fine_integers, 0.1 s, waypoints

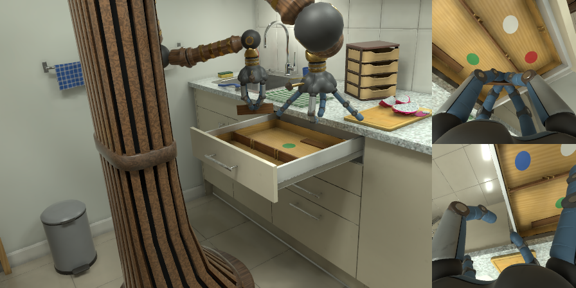R 487 -282 985, 5 1 -100, 87 49 5, 49, tips 0 -34 164, 146 0 158, 0 34 163, -145 0 159. L 470 76 974, 0 0 -100, -99 -12 0, 7, tips 0 13 178, 13 2 177, -1 -14 178, -15 -3 177. Base. Camera -485 -1205 1413, 47 81 -35, 85 -53 -8
48689,-28155,98474,15704,26767,585,4883,0,-3436,16365,14569,2,15764,-24,3407,16312,-14504,-19,15852,46983,7609,97408,-23453,20854,2,735,0,1254,17759,1293,160,17684,-124,-1441,17779,-1467,-272,17735,0,0,0

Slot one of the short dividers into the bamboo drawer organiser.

48621,-28145,98436,15691,27158,114,4902,0,-3491,16446,14535,1,15757,-24,3456,16315,-14667,-19,15775,45105,7829,96871,-24772,19274,24,0,0,-638,16556,-232,-924,16665,1060,663,16377,235,1234,16632,2,-2,3
